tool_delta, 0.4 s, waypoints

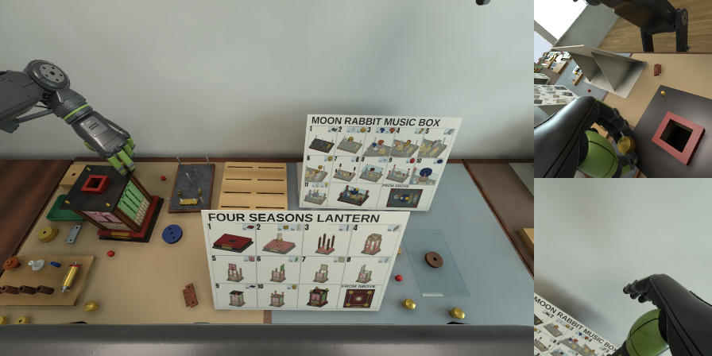R 290 111 434, 0 100 -1, 0 1 100, 96, tips 15 -12 123, 21 106 124, 4 106 125, -13 107 122, -28 104 102. L -374 470 362, -1 100 0, -85 -1 53, 16, tips 15 -28 124, 24 -60 125, 5 -59 125, -10 -40 63, -21 -39 57. Base. Head 0 55. Camera 683, 0 82 57, 100 0 0

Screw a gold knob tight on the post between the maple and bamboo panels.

R499500500t500500500i500500500m500500500r500500500 L499499500500500539486t501479493i498512495m501510495r500500495l500499496 B500500500 E499499
